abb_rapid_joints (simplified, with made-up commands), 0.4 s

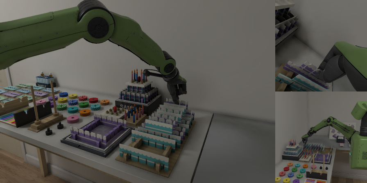R joints -59 132 58 15 135, 621 -584 85, 9 -16 -98, 98 -15 12, 0, tips 15 38 125, 17 51 125, 6 44 68, -10 41 60. Torso joints 616. Base. Camera -161 -729 367, 88 37 -29, 39 -92 0
MoveAbsJ [-58.8,132.3,57.8,15.2,135.2], v10, fine, tool0;
g_MoveTo 0.0;
Set_thumb [14.9,37.8,124.8];
Set_index [16.7,50.9,125.4];
Set_middle [6.3,43.6,67.6];
Set_ring [-9.5,40.6,60.4];
Set_torso [616.3];
Set_base [0.0,0.0,0.0];

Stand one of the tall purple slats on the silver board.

MoveAbsJ [-58.7,132.3,58.2,14.8,135.1], v150, fine, tool0;
Set_thumb [15.7,45.0,122.6];
Set_index [17.6,44.1,123.1];
Set_middle [6.3,43.6,66.7];
Set_ring [-10.0,41.4,59.6];
Set_torso [662.3];
